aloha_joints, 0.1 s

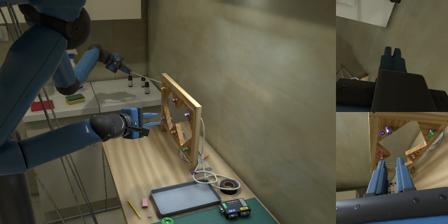R joints -11 -50 141 32 -18 -139, 347 -130 257, 91 33 -24, -12 -34 -93, 20. L joints 50 16 92 39 -71 47, 547 566 196, 80 4 -60, 59 11 80, 5. Torso joints 790. Base. Camera -73 -957 731, 45 78 -43, 87 -49 2
[0.870, 0.277, 1.613, 0.673, -1.237, 0.825, 0.05, -0.184, -0.871, 2.462, 0.559, -0.312, -2.428, 0.21, 0.790, 0.000, 0.000, 0.000]

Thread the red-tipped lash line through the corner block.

[0.864, 0.275, 1.613, 0.669, -1.239, 0.828, 0.00, -0.185, -0.870, 2.462, 0.556, -0.311, -2.425, 0.21, 0.790, 0.000, 0.000, 0.000]
